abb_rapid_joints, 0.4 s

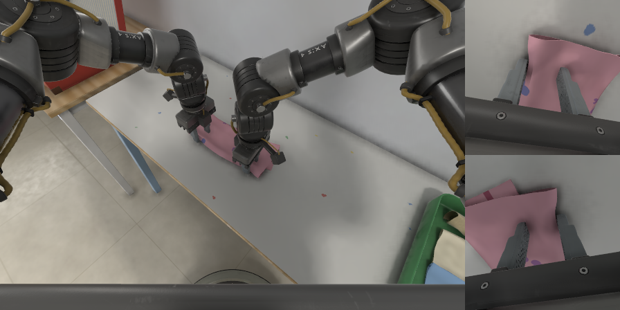R joints 100 2 -120 101 -62 1 132, 476 -52 15, 6 -4 -100, -82 57 -7, 37. L joints 98 7 -123 78 -57 12 33, 591 100 14, 5 -4 -100, 76 -65 6, 39. Torso joints 641. Base. Head 0 55. Camera 122 0 566, 57 0 -82, 0 -100 0
T_ROB_R: MoveAbsJ [99.6,1.8,-119.5,101.0,-62.4,1.1,132.2], vmax, fine, tool0;
T_ROB_R: g_MoveTo 36.7;
T_ROB_L: MoveAbsJ [97.9,7.2,-122.8,78.4,-57.0,11.7,33.0], vmax, fine, tool0;
T_ROB_L: g_MoveTo 38.8;
Set_torso [641.4];
Set_base [0.0,0.0,0.0];
Set_head [0.0,55.1];

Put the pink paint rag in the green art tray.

T_ROB_R: MoveAbsJ [99.5,1.9,-119.9,100.5,-62.4,0.6,131.7], vmax, fine, tool0;
T_ROB_R: g_MoveTo 30.7;
T_ROB_L: MoveAbsJ [97.5,7.1,-122.7,77.6,-56.2,11.4,32.5], vmax, fine, tool0;
T_ROB_L: g_MoveTo 32.9;
